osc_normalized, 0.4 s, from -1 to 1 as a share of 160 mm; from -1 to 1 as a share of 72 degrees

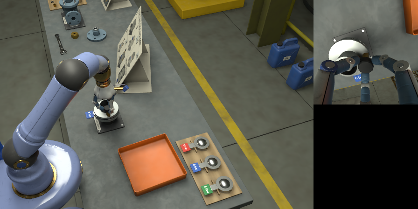R 396 270 143, 0 -1 -100, -73 -68 1, 29, tips 0 -22 146, 19 11 146, -21 11 147. Base. Camera 284 -742 1222, 22 65 -73, 95 -32 0

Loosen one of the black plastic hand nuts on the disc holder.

[0.000, 0.000, 0.000, 0.000, 0.000, 0.000, 0.41, 0.000, -0.058, 0.001, 0.032, 0.017, -0.001, -0.039, 0.031, 0.002, 0.000, 0.000, 0.000]
